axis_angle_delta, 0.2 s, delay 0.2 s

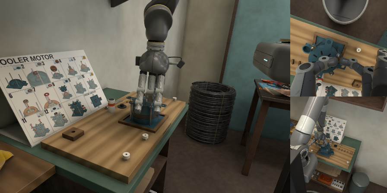R 474 10 138, 0 0 -100, -16 99 1, 2, tips 0 -14 159, 30 115 166, 0 12 161, -30 109 169. Camera 305 635 379, 28 -90 -34, -95 -32 6

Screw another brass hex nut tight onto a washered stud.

position: 0.0 0.0 -1.6; gripper: 0.0; thumb: 0.0 0.4 -0.2; index: 0.0 0.0 0.0; middle: 0.0 -0.5 -0.2; ring: 0.0 0.5 -0.4
